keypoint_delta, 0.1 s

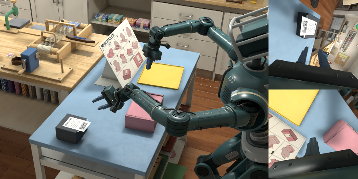R 103 1018 1749, -16 99 4, 55 12 -82, 0. L -146 1021 1398, -76 58 31, -54 -82 20, 34. Base. Camera 1199, 1 56 83, 100 -3 0

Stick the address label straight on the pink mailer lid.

R501499498500499500500499500 L501499498500500500500500500 B478519506
